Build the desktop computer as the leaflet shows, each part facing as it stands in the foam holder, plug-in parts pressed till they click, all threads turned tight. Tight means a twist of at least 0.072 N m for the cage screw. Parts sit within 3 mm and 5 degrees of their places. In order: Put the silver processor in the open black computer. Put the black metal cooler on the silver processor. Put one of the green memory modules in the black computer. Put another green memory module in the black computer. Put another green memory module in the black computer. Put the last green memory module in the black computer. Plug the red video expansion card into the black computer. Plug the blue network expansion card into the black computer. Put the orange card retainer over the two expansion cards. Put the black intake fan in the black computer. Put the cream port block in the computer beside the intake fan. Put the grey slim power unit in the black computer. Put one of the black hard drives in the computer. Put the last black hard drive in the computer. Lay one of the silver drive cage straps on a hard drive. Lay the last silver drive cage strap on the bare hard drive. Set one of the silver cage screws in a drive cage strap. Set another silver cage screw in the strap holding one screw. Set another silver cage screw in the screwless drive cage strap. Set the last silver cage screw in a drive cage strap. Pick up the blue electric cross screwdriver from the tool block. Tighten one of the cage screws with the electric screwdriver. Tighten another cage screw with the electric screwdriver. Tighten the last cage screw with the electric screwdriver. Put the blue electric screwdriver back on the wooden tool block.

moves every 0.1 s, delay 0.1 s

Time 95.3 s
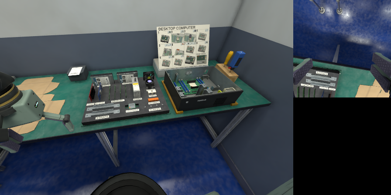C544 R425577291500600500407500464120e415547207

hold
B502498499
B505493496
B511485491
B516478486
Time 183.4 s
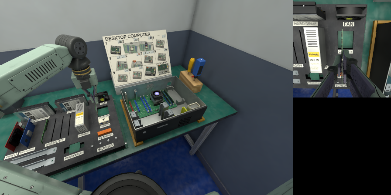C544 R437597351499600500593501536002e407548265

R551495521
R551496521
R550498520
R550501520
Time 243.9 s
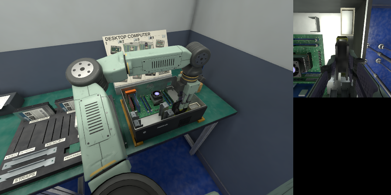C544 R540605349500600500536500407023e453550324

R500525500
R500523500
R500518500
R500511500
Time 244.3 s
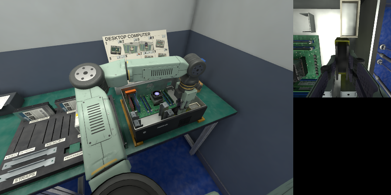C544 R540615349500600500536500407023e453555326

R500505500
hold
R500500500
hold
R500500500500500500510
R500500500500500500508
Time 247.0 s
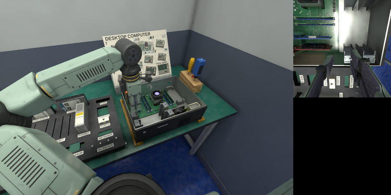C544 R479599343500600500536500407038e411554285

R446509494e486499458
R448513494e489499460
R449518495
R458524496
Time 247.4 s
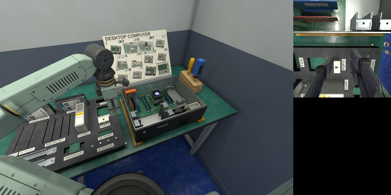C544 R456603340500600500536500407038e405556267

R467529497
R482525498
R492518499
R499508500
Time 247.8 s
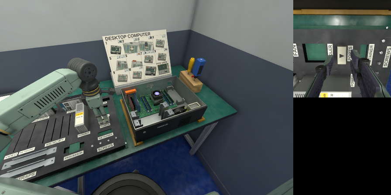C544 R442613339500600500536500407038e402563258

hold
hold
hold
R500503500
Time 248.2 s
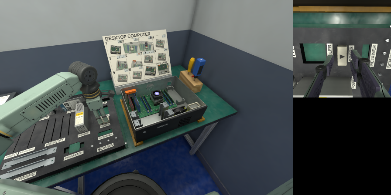C544 R442616339500600500536500407038e402564258

R500506500
R500511500
R500514499
R500512500
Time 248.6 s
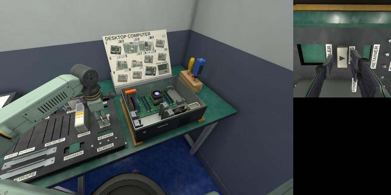C544 R442619339500600500536500407038e401565258

R500509500
hold
hold
hold
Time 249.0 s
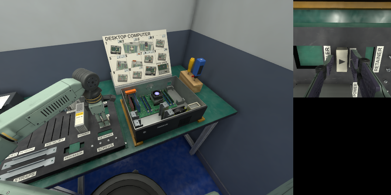C544 R442622338500600500536500407038e401567258

R500500500500500500472
hold
hold
hold
hold
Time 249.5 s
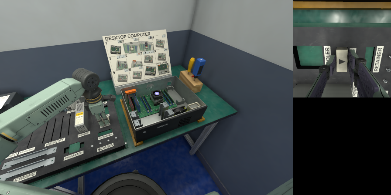C544 R442622338500600500536500407024e401567258

hold
hold
hold
hold
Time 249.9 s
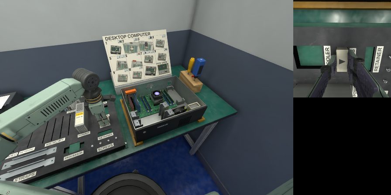C544 R442622338500600500536500407023e401567258

hold
R500494500
R500486500
R501475500
R503467500
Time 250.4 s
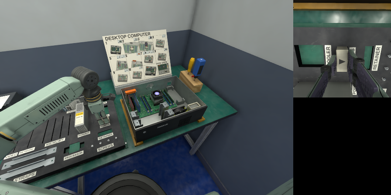C544 R442619338500600500536500407023e401566258

R513462502
R524461503
R536467505
R545476506
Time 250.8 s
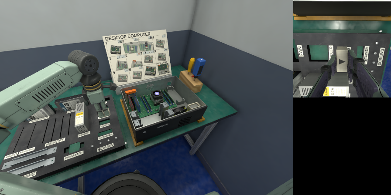C544 R447604339500600500536500407023e403557261

R550483507
R552487507
R553491507
R553493507
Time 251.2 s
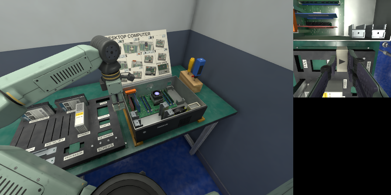C544 R467595342499600500536500407023e409549274

R552496507
R552497507
R553498507e525499540
R553500507e527507543
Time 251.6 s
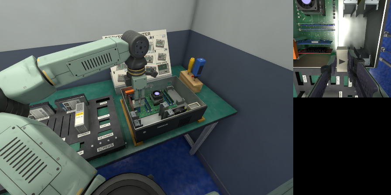C544 R490593345499600500536500407023e419543290

R553501507e530503540
R552501507
R552500507
R553501507e539509536
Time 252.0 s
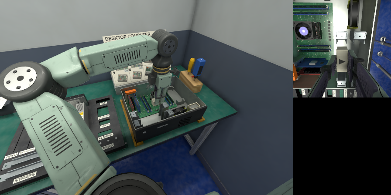C544 R513594348499600499536500407023e433543307

R553502507501500499500e541513535
R552503507
R552503507
R553504507
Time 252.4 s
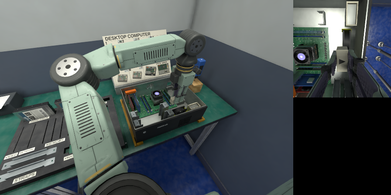C544 R535594350500600499536500407023e451545321

R548507506
R541509505
R527510504
R515509503
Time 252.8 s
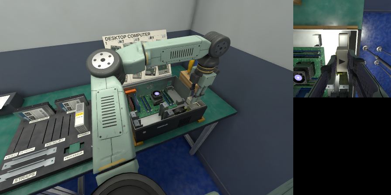C544 R556597353500600500536500407023e469545328

R505506502
hold
hold
hold
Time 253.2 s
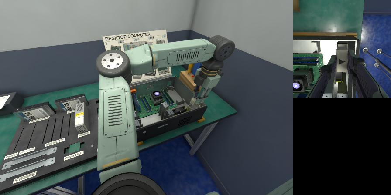C544 R560600354500600500536500407023e473547330

R499503500
R499507500
R500512500
R500515500
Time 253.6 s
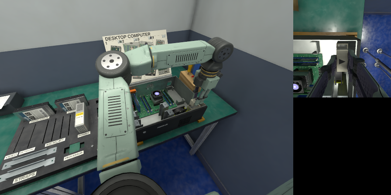C544 R560602353500600500536500407023e472547330

R500514500
R500509500
R500504500
hold
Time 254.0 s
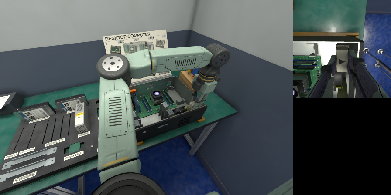C544 R560607353500600500536500407023e472550331

R500500500
hold
R500501500
R500503500
R500506500
R500509500
R500511500
R500512500
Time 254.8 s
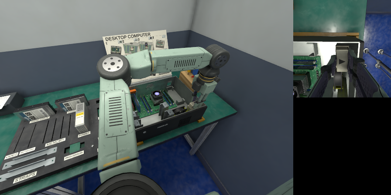C544 R560607354500600501536500407023e472550331

R500510500
R500506500
R499501500
R499499500
R500497500
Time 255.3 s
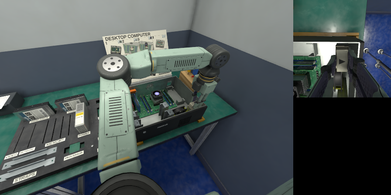C544 R560607354500600500536500407023e472550331

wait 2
R500498500
R500500500500500500510
R500500500500500500507
hold
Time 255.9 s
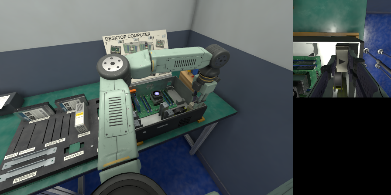C544 R560607354500600500536500407025e472550331

hold
hold
hold
R500494500
R499487500
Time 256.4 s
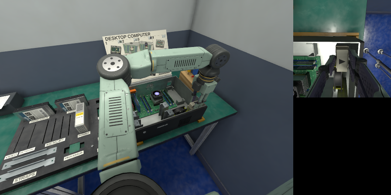C544 R560607353500600500536500407030e472550331

R494484499500499500500
R486484498500496500525
R471487498500491500500
R457491497500487500500
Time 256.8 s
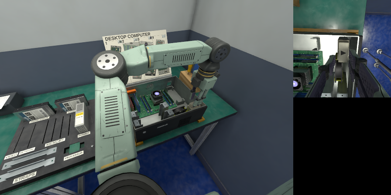C544 R555601353500600500540500408031e470547329

R448494495500484500500
R446496495499483500500
R445498495499483501500
R443499495499483501500
